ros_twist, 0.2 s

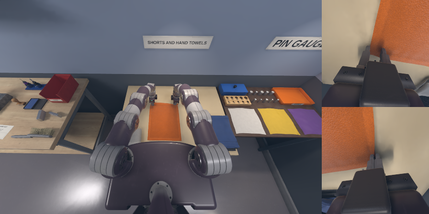R 597 -139 816, 1 0 -100, 100 0 1, 4. L 601 78 821, 1 0 -100, -100 -1 -1, 32. Base. Head 0 58. Camera 13 0 1688, 53 0 -85, 0 -100 0

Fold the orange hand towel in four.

right_twist: {linear: {x: 0.000, y: 0.000, z: 0.000}, angular: {x: 0.00, y: 0.00, z: 0.00}}
right_gripper: {position: 0.006}
left_twist: {linear: {x: 0.001, y: 0.002, z: -0.027}, angular: {x: 0.00, y: 0.00, z: 0.00}}
left_gripper: {position: 0.032}
cmd_vel: {linear: {x: 0.000, y: 0.000}, angular: {z: 0.00}}
head: {pan: 0.00, tilt: 0.00}
